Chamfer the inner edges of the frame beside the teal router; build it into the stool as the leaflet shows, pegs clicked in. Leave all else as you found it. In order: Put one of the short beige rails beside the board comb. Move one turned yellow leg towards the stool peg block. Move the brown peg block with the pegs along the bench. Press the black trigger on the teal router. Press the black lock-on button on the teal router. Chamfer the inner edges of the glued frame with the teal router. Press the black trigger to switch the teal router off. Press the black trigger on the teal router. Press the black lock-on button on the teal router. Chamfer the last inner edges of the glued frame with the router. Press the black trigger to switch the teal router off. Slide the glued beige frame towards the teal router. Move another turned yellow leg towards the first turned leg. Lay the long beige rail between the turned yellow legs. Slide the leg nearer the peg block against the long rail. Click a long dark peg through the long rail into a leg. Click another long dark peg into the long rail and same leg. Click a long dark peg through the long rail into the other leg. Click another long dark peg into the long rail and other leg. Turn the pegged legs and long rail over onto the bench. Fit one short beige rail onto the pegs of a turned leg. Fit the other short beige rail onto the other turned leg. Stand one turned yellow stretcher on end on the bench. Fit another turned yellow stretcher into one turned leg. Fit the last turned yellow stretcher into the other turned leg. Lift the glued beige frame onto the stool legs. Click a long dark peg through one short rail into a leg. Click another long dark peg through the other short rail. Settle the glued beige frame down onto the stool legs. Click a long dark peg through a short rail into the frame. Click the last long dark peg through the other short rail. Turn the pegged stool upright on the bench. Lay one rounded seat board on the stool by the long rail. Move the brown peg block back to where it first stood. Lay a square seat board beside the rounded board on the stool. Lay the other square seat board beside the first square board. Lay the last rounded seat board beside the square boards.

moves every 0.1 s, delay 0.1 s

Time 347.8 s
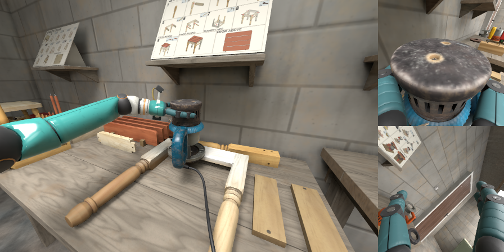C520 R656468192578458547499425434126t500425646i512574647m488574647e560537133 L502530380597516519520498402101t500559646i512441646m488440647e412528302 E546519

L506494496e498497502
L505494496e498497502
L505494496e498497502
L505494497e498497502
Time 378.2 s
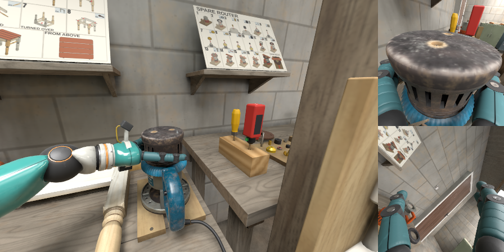C517 R634469311522458588547425453126t500425646i512574647m488574647e608539202 L484544345576516563564496423126t500584641i512418642m488418641e406538242 E501516

L480496484
L477493481
L476492480
L476493479m500501501
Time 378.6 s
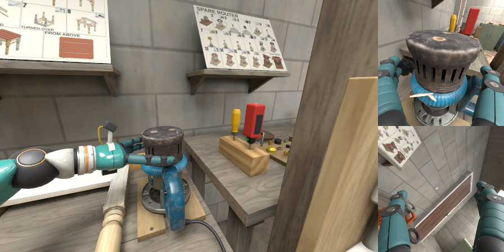C517 R634469311522458588547425453126t500425646i512574647m488574647e608539202 L476542339576516563564496423126t500584641i512418642m488417641e399537235 E501516

L475494480
L477494481
L481495484
L485496488
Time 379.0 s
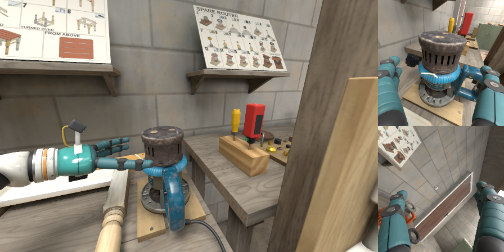C517 R634469311522458588547425453126t500425646i512574647m488574647e608539202 L465540330576516563564496423126t500584641i512418642m488418642e392535225 E501516

L492498494
hold
hold
hold
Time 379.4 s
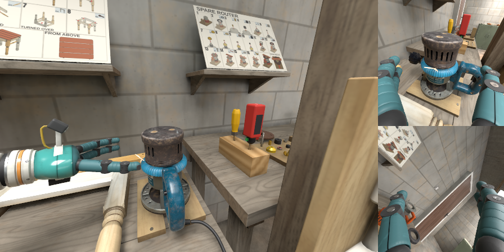C517 R634469311522458588547425453126t500425646i512574647m488574647e608539202 L461539327576516563564496423126t500584641i512418642m488418642e389534221 E501516

hold
hold
hold
hold
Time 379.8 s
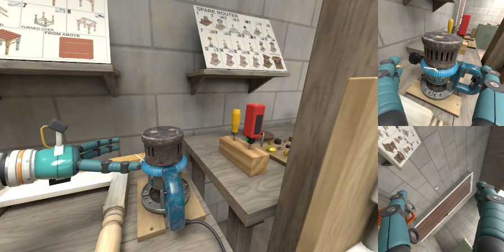C517 R634469311522458588547425453126t500425646i512574647m488574647e608539202 L461539327576516563564496423126t500584641i512418642m488418642e390534221 E501516

hold
Lt500499500
Lt500497502i500503502m500503502
Lt500494503i500506503m500506503
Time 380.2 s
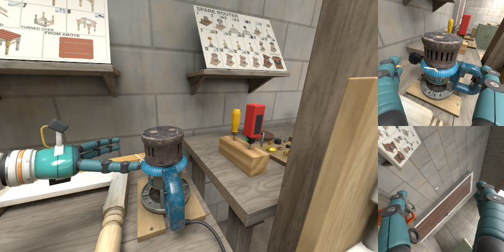C517 R634469311522458588547425453126t500425646i512574647m488574647e608539202 L461539327576516563564496423126t500583641i512418642m488418642e390534221 E501516

Lt500493504i500507504m500507504
Lt500494503i500506503m500506503
hold
hold
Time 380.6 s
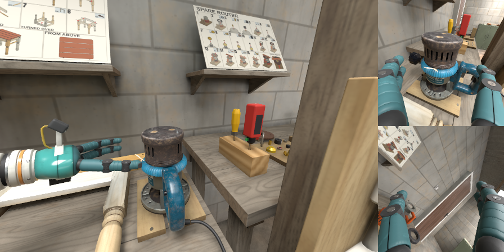C517 R634469311522458588547425453126t500425646i512574647m488574647e608539202 L461539327576516563564496423126t500577644i512424645m488424646e390534221 E501516

hold
hold
hold
hold
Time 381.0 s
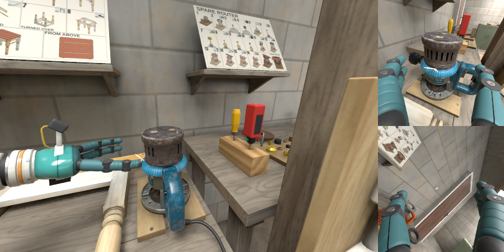C517 R634469311522458588547425453126t500425646i512574647m488574647e608539202 L461539327576516563564496423126t500575645i512426646m488426646e390534221 E501516

hold
L503505491500504500500t500491500i500510500m500509500
L505511481500508501500t500488500i500513500m500513500
L508516472501512501500t500489500i500512500m500512500
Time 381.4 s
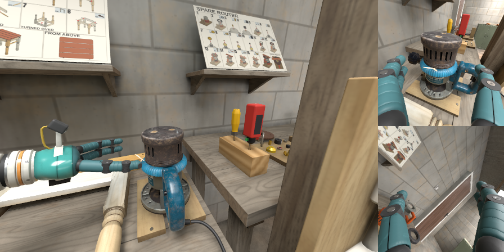C517 R634469311522458588547425453126t500425646i512574647m488574647e608539202 L462540325578516561562496422126t500573645i512428647m488428647e390535220 E501516

L509519467502514501500t500491500i500512500m500511500
L510521466501515501500t500493500i500512500m500511500
L510521466501515501500t500494500i500512500m500511500
L508517472501512501500t500494500i500512500m500511500
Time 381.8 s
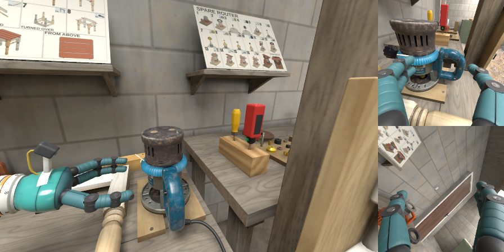C517 R634469311522458588547425453126t500425646i512574647m488574647e608539202 L466548311588517544545498411098t500559646i512445647m488444647e392537214 E501516

L506512480501509501500t500493500i500512500m500512500
L504506489t500492500i500512500m500512500
L501502496500502500500t500491500i500505500m500510500
Lt500491500i500505500m500505500
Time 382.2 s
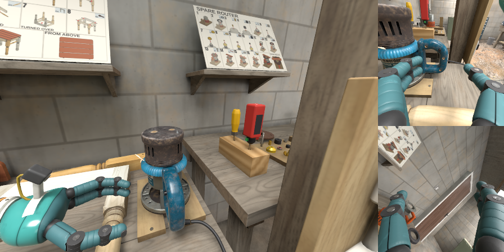C517 R634469311522458588547425453126t500425646i512574647m488574647e608539202 L469553302593517532533500406076t500552646i512459647m488458647e393538211 E501516

L500500501t500491500m500503500
Lt500491500
Lt500498500i500504500m500505500
Lt500491499i500509499m500510499
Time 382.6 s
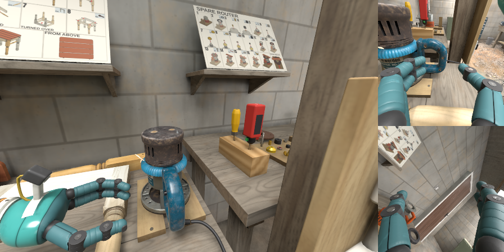C517 R634469311522458588547425453126t500425646i512574647m488574647e608539202 L469553302593517532532500405060t500541646i512464647m488463647e393538212 E501516

L500501500t500497500i500502500m500502500
Lt500498500i500497500m500497500
hold
hold
